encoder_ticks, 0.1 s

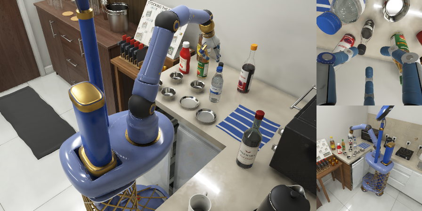R joints -24 28 -6 83 -9 51 -53, 623 148 710, 35 -7 -93, 24 97 2, 52, tips 0 -34 147, 30 17 146, -29 17 146. Torso joints 579. Base. Camera -400 -749 1480, 45 62 -65, 81 -58 1
1779,2362,1975,2995,1945,2631,1444,52,0,-34,147,30,17,146,-29,17,146,579,0,0,2048

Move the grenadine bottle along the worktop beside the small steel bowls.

1807,2357,1967,2960,1986,2646,1485,51,0,-34,146,30,17,146,-29,17,146,579,0,0,2048
